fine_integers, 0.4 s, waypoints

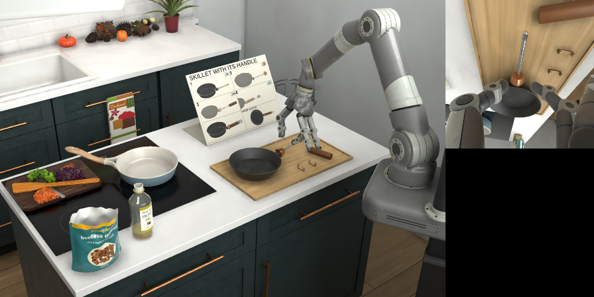R 549 -267 1019, 18 25 -95, -92 37 -8, 41, tips 0 -34 176, 30 123 158, 0 31 178, -30 125 156. Base. Camera -103 1642 2099, 38 -78 -49, -90 -44 0
54855,-26678,101916,-16053,23495,1468,4139,0,-3361,17566,3034,12325,15834,0,3108,17846,-3034,12541,15633,0,0,0

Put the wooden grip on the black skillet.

51688,-28034,102067,-20435,21617,-3143,4133,0,-3382,17563,3034,12478,15680,0,3121,17840,-3034,12400,15689,1,0,-1
